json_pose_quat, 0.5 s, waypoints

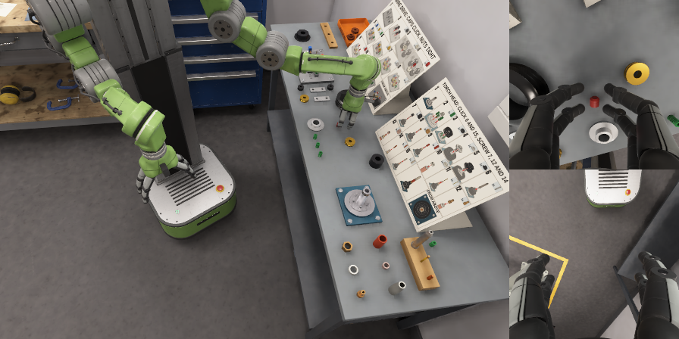R 430 -160 974, 0 0 -100, 0 100 0, 126, tips 18 -74 147, 18 74 147, -18 74 147, -18 -74 147. L 459 548 838, 0 0 -100, 62 -78 0, 28, tips 19 22 147, 18 -22 146, -18 -22 146, -18 22 146. Base. Camera 950 -231 1761, -45 32 -83, 56 83 2
{"right": {"position": [0.430, -0.160, 0.974], "rotation": [0.002, 0.001, -1.000, -0.001], "gripper": 0.126, "thumb": [0.018, -0.074, 0.147], "index": [0.018, 0.074, 0.147], "middle": [-0.018, 0.074, 0.147], "ring": [-0.018, -0.074, 0.147]}, "left": {"position": [0.459, 0.548, 0.838], "rotation": [0.000, 0.944, 0.329, 0.001], "gripper": 0.028, "thumb": [0.019, 0.022, 0.147], "index": [0.018, -0.022, 0.146], "middle": [-0.018, -0.022, 0.146], "ring": [-0.018, 0.022, 0.146]}, "base": [0.000, 0.000, 0.000]}

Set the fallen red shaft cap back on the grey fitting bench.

{"left": {"position": [0.460, 0.546, 0.817], "rotation": [-0.003, 0.944, 0.331, 0.002], "thumb": [0.019, 0.021, 0.147], "index": [0.018, -0.023, 0.146]}}
